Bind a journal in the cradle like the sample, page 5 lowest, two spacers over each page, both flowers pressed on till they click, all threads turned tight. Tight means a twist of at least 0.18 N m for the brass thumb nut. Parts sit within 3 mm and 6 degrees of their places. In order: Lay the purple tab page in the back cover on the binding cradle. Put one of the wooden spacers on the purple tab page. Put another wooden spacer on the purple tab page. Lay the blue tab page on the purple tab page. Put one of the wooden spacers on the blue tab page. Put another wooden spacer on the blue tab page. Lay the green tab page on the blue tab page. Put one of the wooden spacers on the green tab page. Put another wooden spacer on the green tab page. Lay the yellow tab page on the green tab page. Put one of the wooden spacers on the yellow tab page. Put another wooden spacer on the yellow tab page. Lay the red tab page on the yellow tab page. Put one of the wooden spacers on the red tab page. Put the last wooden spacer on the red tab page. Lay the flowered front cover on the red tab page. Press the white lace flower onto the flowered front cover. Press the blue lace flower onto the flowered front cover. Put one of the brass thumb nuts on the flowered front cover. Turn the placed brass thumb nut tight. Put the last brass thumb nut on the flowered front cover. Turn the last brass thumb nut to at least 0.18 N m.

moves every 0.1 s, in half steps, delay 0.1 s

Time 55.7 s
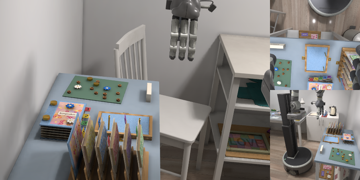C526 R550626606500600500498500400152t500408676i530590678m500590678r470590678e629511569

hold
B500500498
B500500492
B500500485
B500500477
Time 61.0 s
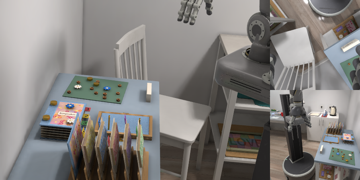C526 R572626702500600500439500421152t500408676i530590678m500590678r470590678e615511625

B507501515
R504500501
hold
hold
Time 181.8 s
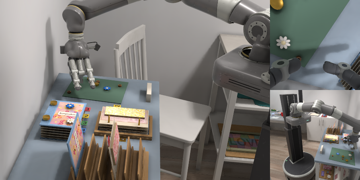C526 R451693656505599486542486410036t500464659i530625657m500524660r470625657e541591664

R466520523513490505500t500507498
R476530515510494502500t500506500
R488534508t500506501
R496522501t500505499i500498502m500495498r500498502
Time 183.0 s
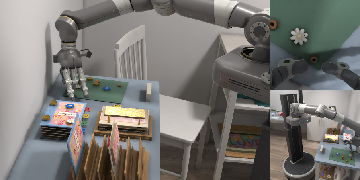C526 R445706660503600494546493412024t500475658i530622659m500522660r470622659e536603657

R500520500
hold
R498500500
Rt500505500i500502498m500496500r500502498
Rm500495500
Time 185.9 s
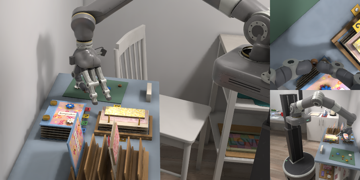C526 R470688622507600493569490428008t500482658i530605672m500513660r470601673e546571661

R565474400497478495500e506464481
R565474402497478495500e501468476
R562476403497480497500e499474475
R559482410497482497500
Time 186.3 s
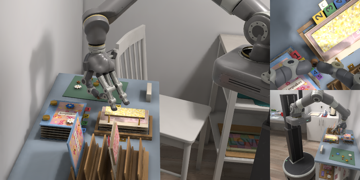C526 R485682600510599493579488440008t500482658i530605672m500513660r470601673e547563656

R540508439497488497500
R519530471498494498500
R506528493
hold
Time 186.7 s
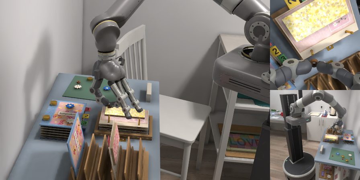C526 R493684589512599493584486447008t500482658i530605672m500513660r470601673e544564652

hold
hold
R498514500
R498528500
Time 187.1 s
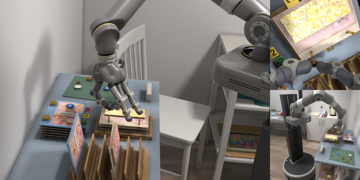C526 R492685589512599493584486447008t500482658i530605672m500513660r470601673e544565653

R500528500
R500524500
R500522500
R500524500
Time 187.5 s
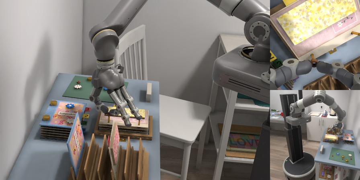C526 R492691589512599493584486447008t500482658i530605672m500513660r470601673e542569652

R500528500
R500530500i500504497m500497498
R500518500t500501500i500502499m500499500
R500504500t500499500i500501500m500501500
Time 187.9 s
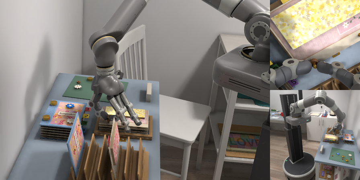C526 R492697589512599493584486447008t500482658i530605672m500513660r470601673e540571652

Rt500497500m500502500
Rt500496500m500504500
Rt500494500i500508494m500508500r500510494
Rt500496500i500513491r500515491
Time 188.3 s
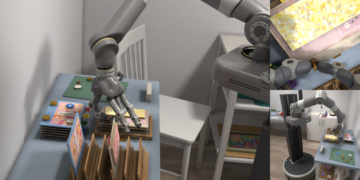C526 R492698589512599493584486447013t500480658i530606672m500516660r470601673e540572652

Ri500513491r500515490
Ri500512491r500513491
Ri500507494r500510492
Ri500505495r500507494
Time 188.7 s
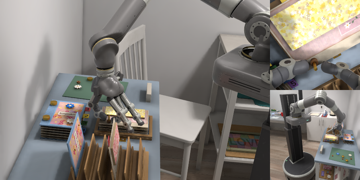C526 R492698589512599493584486447022t500476658i530620661m500522660r470618662e540572652

Ri500504496r500505496
Ri500505496
Ri500505496
hold
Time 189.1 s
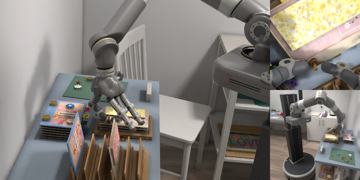C526 R492698589512599493584486447022t500476658i530622659m500522660r470625657e540572652

R500496500t500499500m500501500
R500476500e509488506
R501454506e518476512
R504444538500506500500
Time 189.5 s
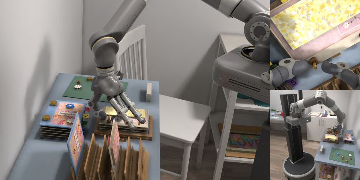C526 R492695589512599492584486447023t500476658i530623658m500522660r470625657e541571652

R506452573502512500500
R507480600502516500500
R507508616502518500500
R508522623502518500500e544502561
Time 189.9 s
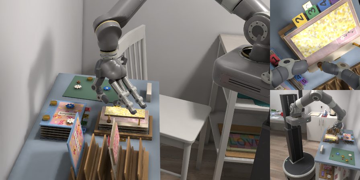C526 R493687606510599493578487439024t500475658i530623658m500522660r470625657e552563663

R506522622502518502500e544506559
R508520621502520502500e542508552
R508520621502520500500
R508522621504518501500
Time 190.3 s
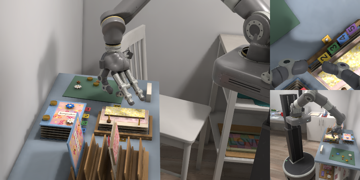C526 R495691630508599492570489429024t500475658i530623658m500522660r470625657e560564673

R508522621503518503500
R506520620502520502500
R506520620502520502500
R507520618503518503500e533524536
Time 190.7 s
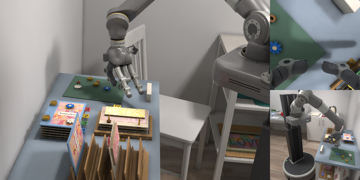C526 R496696661505600492557491418024t500475658i530623658m500522660r470625657e570567684

R507518610504516501500
R506514585502514500500
R504510556502510500500
R502506527
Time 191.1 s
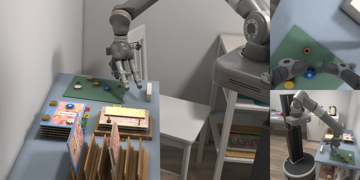C526 R498700682504600493547492412024t500475658i530623658m500522660r470625657e574572689

R501500506
hold
hold
R500518498
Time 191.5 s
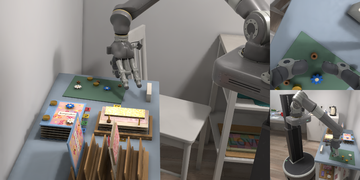C526 R498700684504600494546493412024t500475658i530623658m500522660r470625657e574572689

R500536498
R500540498
R500536498
R500520498
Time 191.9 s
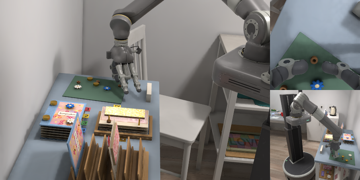C526 R498707684504600494546493412024t500475658i530623658m500522660r470625657e572577690

R500506498
hold
Rt500504500m500496500
Rt500505500m500495500
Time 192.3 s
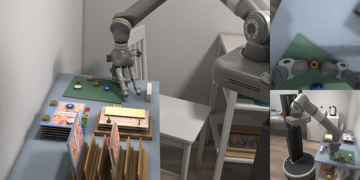C526 R498709684504600494547493412024t500475658i530623658m500522660r470625657e572577690

Rt500505500m500495500
Rt500504500m500495500
Rt500503500m500495500
Rt500503500m500495500
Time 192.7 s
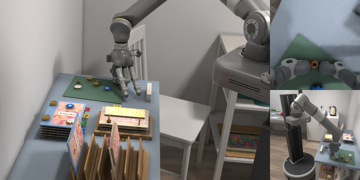C526 R498709684504600494547493412013t500480658i530623658m500517660r470625657e572577690

Rt500503500m500498500
Rt500500499i500501499m500498498r500499501
Rt500501498i500497503m500495497r500494505
Ri500493506r500493506
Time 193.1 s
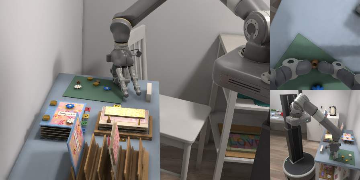C526 R498709684504600494547493412010t500482658i530623658m500515661r470625657e572577690

Rt500503498i500492507m500495498r500493506
Rt500503499i500492506r500492506
Ri500494504r500492506
Ri500496503r500492506
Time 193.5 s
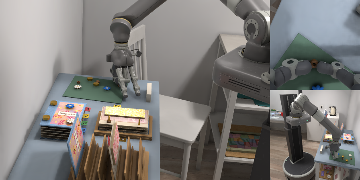C526 R498709684504600494547493412008t500481657i530615665m500513659r470617664e572577690

R500502500i500494504m500496499r500492505
R500500500
R500490500i500497502r500497502
R500474498i500498501r500496502
